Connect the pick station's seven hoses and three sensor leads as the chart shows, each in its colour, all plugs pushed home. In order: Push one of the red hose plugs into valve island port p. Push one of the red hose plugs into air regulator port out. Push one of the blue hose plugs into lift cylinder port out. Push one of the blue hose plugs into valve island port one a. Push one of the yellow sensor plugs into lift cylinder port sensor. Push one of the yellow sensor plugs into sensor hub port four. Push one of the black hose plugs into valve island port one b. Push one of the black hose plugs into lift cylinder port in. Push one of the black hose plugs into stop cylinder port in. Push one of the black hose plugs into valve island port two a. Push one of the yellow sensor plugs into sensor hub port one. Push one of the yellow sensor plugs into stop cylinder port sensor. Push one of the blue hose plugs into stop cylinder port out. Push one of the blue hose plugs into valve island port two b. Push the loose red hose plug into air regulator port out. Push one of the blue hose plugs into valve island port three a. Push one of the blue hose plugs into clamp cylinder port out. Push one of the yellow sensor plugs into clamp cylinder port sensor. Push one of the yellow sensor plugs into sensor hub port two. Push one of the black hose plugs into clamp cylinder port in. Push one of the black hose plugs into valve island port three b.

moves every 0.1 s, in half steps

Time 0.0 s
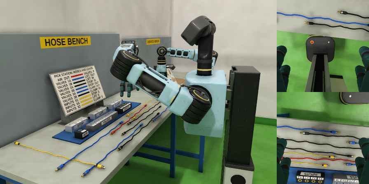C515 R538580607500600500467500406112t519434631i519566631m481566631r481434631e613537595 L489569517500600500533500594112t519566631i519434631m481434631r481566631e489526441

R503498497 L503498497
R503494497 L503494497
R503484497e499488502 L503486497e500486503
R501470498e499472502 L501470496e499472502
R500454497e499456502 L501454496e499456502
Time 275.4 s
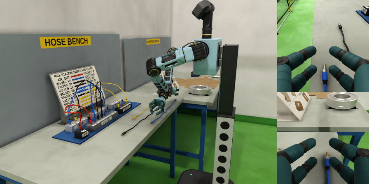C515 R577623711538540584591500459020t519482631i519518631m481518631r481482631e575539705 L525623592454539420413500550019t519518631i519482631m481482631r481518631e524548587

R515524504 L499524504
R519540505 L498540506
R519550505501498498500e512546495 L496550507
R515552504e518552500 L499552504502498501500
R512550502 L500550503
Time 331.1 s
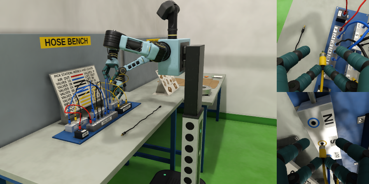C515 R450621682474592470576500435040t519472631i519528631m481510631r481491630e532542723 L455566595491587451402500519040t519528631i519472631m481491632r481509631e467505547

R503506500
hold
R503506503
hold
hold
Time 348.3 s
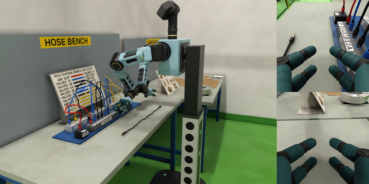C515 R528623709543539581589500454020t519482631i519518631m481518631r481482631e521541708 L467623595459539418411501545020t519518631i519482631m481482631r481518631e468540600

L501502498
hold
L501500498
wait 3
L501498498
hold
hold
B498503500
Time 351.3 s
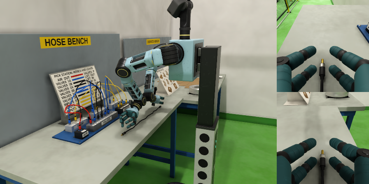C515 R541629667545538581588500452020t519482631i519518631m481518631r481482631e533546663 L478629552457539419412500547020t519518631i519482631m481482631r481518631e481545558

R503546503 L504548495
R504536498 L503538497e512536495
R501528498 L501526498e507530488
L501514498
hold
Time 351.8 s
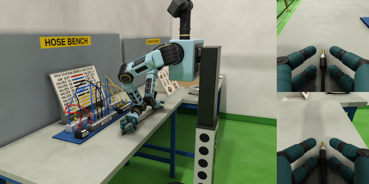C515 R541637667545538581588500452020t519482631i519518631m481518631r481482631e534552661 L478637551457539419412500547020t519518631i519482631m481482631r481518631e484552557

hold
R503500500
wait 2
R503496500
R502494501
hold
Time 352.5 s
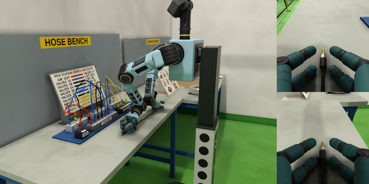C515 R541636667544539581588500452020t519482631i519518631m481518631r481482631e534551661 L478637551457539419412500547020t519518631i519482631m481482631r481518631e484552557

R503498503
Lm500501501
R503504500
Lr500499500
L501502498m500501500
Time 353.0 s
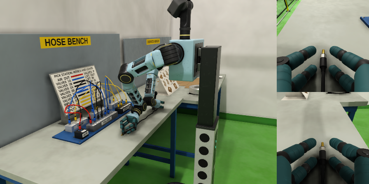C515 R541637668544539581588500452020t519482631i519518631m481518631r481482631e535552661 L478637551457539419412500547020t519518631i519482631m481482632r481518631e484552557

hold
Lr500501500
Lr500501500
hold
hold
R500500500
R498500499r500501499 Lm500500499
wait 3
Rt500505500i500495500m500494500r500504501 Lt500494500i500505500m500504500r500495500
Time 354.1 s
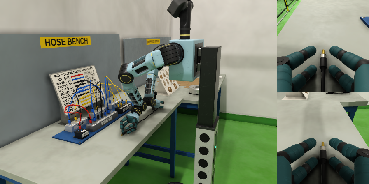C515 R541637668544539581588500452020t519482631i519518631m481518631r481483630e535552661 L478637551456539419412500547020t519518631i519482631m481482631r481518631e484552557

hold
R501498498t500505500i500495500 Lt500494500i500505500
Rt500504500i500495500m500495499r500505500 L500500500t500496500i500505500m500505500r500495500
Rt500507497i500490496m500489495r500511495 Lm500505500
Rt500512495i500482492m500481491r500519491 Lm500506500
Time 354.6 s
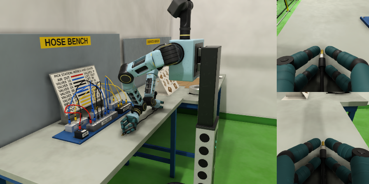C515 R541637668544539581588500452001t519491630i519509630m481511630r481490630e534552661 L478637551457539419412500547006t519511631i519489631m481484632r481512631e484552557

Rt500506497i500491496m500489495r500510495 L501500498t500498499i500502499m500503499r500498499
Rt500504499i500494498m500489496r500510496 Lt500500499i500501500m500506499r500499500
Ri500494497m500488495r500512495 Lm500506499
Rt500505498i500492496m500487494r500513494 Lt500501500m500507499
Rt500496502i500505503m500501501r500499501
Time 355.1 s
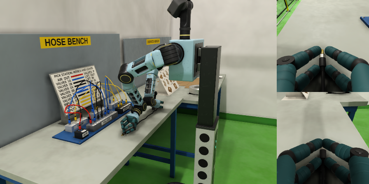C515 R541637668544539581588500452000t519493629i519506628m481510630r481490630e534552661 L478637551457539419412500547004t519510631i519490631m481488632r481512631e484552557

Lm500506499
Rm500501502 Lr500498500
Rr500500501 Lm500505498
Ri500501500 Lm500505498r500497499
Rr500501500
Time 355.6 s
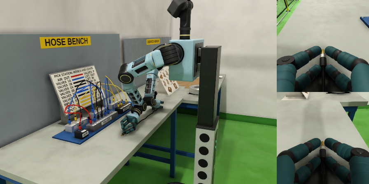C515 R541637667544539581588500452005t519490631i519510631m481511632r481488632e534552661 L478637551457539419412500547004t519511631i519490631m481490631r481512632e484552557

hold
Rm500499499 Lt500509500i500491500m500505498r500493498
Rr500501500 Lt500518500i500490500m500509497r500489496
Rr500502500 Li500490499m500512495r500485494
Lt500510500i500489500m500515494r500484494
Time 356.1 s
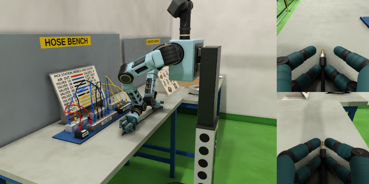C515 R541637667544539581588500452005t519490631i519510631m481511631r481489632e534552661 L478637551457539419412500547030t519527631i519481631m481490631r481510631e484552557

Li500490500m500516493r500484493
Rm500498499 Lm500517492r500483492
Rr500502499
hold
hold
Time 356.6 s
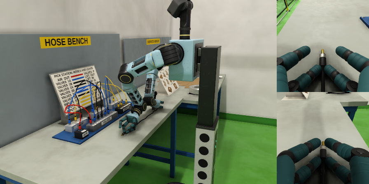C515 R541637667544539581588500452005t519490631i519510631m481511631r481489632e534552661 L478637551456539419412499547039t519528631i519472631m481490631r481510632e484552557

hold
Rt500482500i500510500m500492498r500507497
Rm500487496r500511496
Ri500510500m500487496r500515494
Ri500512500m500486495r500516493
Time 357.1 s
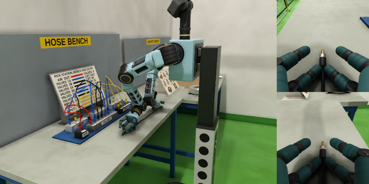C515 R541637667544539581588500452031t519472631i519520631m481509632r481490632e534552661 L478637551456539419412499547040t519528631i519472631m481490631r481510632e484552557

Rm500484494r500517492
Rm500483492r500517492
hold
hold
hold
R505494504489500507500e514488537 L499494494511500493500
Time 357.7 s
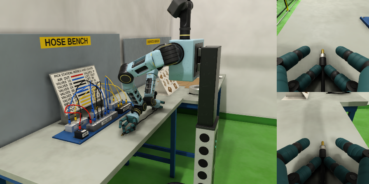C515 R541637667544539581588500452040t519472631i519528631m481509632r481490632e534552661 L478637551456539419412499547040t519528631i519472631m481490631r481510631e484552557

R505488507474500515500e527470568 L499488492526500485500e461462453
R507480511460500524500e543448602 L497480487542500477500e444446407
R508474512447500529500e567438620 L496474486553500474500e443444368
R510470510441500531500e597440631 L494470485559500469500e454446338
R510466510439500533500e628450628 L494466485562500468500e475454319
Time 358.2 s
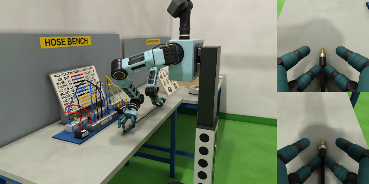C515 R542634669536567565588500452040t519472631i519528631m481509632r481490632e545542681 L477634550465567435412500547040t519528631i519472631m481491631r481510631e474542537

R506458508439500533500e653458616 L496458489562500468500e496454316
R505450507439500533500e670462596 L496450492562500468500e518450321
R502446501439500533500e675462574 L501444498562500468500
R498448496441500534500e667462549 L505446504561500467500
R493454486441500534500e649466527 L510454513561500467500
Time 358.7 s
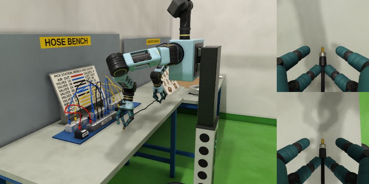C515 R542624669515595527588499452040t519472631i519528631m481509632r481490632e580533701 L478625549485595473412500547040t519528631i519472631m481491631r481510631e477532500

R490464481442500533500 L510462519559500469500
R487474479450500529500 L511474522552500475500
R488484483461500522500 L509484520541500479500
R493492486476500514500 L507492514526500488500
hold
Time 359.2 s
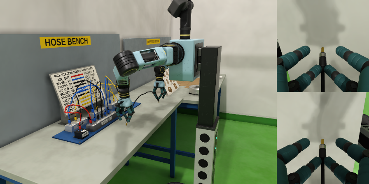C515 R539619664496600494588500453040t519472631i519528631m481509632r481490632e600530702 L480619554504600507412500548040t519528631i519472631m481491631r481510631e487529484

hold
hold
R503500500
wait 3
R503500500
hold
hold
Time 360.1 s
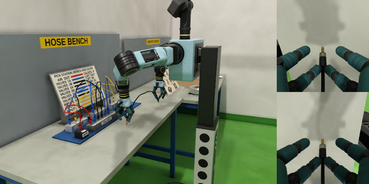C515 R539619664496600492588500452040t519472631i519528631m481509632r481490632e601530702 L480619555504600509412500547040t519528631i519472631m481491631r481510631e488529483

B504499500
B514498501
B526496502
B533495503
B531496503
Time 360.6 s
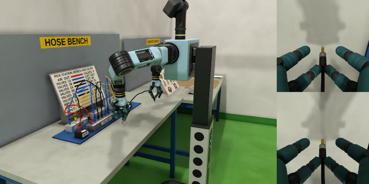C515 R530619670496600492588500453040t519472631i519528631m481509632r481490632e593530707 L471619560504600509412500547040t519528631i519472631m481491631r481510631e481529487

B521497502
hold
hold
hold
hold
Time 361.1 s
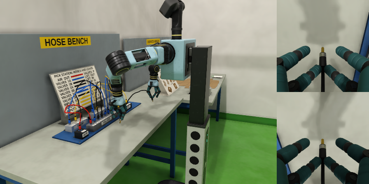C515 R528619671495600493588501453040t519472631i519528631m481509632r481490632e589530710 L470619561504600509412499547040t519528631i519472631m481491631r481510631e477529490

hold
hold
R499500502
hold
hold
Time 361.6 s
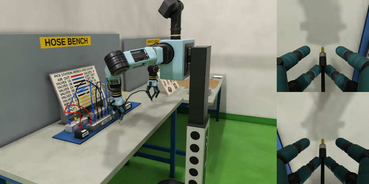C515 R527619672496600492588500453040t519472631i519528631m481509632r481490632e589530710 L468619562504600509412500547040t519528631i519472631m481491631r481510631e477529490

hold
hold
hold
hold
hold
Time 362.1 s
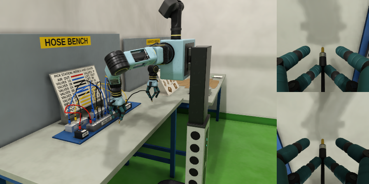C515 R527619672496600492588500453040t519472631i519528631m481509632r481490632e588530710 L468619562504600509412500547040t519528631i519472631m481491631r481510631e477529490

hold
hold
hold
hold
hold
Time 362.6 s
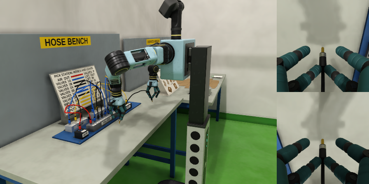C515 R527619672496600492588500453040t519472631i519528631m481509632r481490632e589530710 L468619562504600509412500547040t519528631i519472631m481491631r481510631e477529490

hold
R501488498499506502500 L501480506499498502500
R496476499496512502500 L500458516495496503500
R483458504495526503500 L496428533488494505500
R467448512492536506500 L495408547484492507500
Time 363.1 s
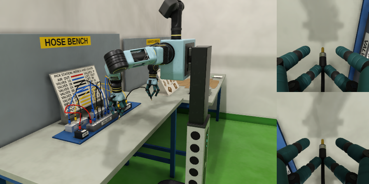C515 R525615672494599491584500445040t519472631i519528631m481509632r481490632e590529710 L468612565502600505410500544040t519528631i519472631m481491631r481510631e476528491

R443438525491550508500 L490394562478490511500
R422438535491558508500 L490386572475486511500e441452597
R403442542491564508500 L488386581473486511500e439442621
R388452545492564509500 L488390584470484511500
R377464546494562511500 L488398584468484510500
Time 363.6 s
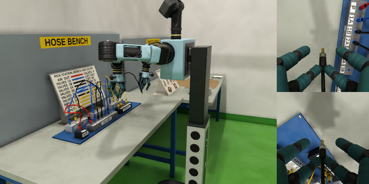C515 R506603681483598490552500415040t519472631i519528631m481509632r481490632e586526710 L465588581494599485406500535040t519528631i519472631m481491631r481510631e464518511

R369478545495558512500 L488406584470484509500
R365494542497552510500e400496496 L490416582471486510500
R363508538498546512500e388502485 L489424579472486508500
R362528532500540510500 L491434578472486508500e511462631
R368544526501534508500 L489444574474486507500e525452627
